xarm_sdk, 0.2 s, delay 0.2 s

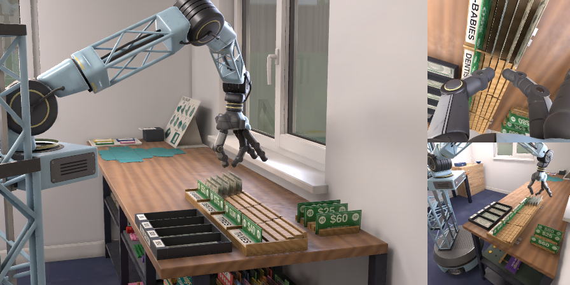R 823 -76 161, -7 4 -100, 92 -37 -8, 13, tips 0 -19 176, 30 125 157, 0 17 178, -30 125 157. Base. Camera -819 -1223 539, 79 59 -15, 60 -80 0
arm.set_servo_cartesian([823.1, -76.4, 161.2, -175.3, -0.4, 68.0])
arm.set_gripper_position(71)
arm.move_thumb(0.0, -19.4, 175.5)
arm.move_index(30.3, 124.5, 157.2)
arm.move_middle(0.0, 16.7, 177.5)
arm.move_ring(-30.3, 124.9, 156.7)
base.move(0.0, 0.0, 0.0)

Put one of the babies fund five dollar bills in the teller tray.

arm.set_servo_cartesian([900.2, -50.7, 137.0, -172.0, -0.4, 53.5])
arm.set_gripper_position(70)
arm.move_thumb(0.0, -19.6, 175.5)
arm.move_index(30.3, 124.3, 157.9)
arm.move_middle(0.0, 17.5, 177.5)
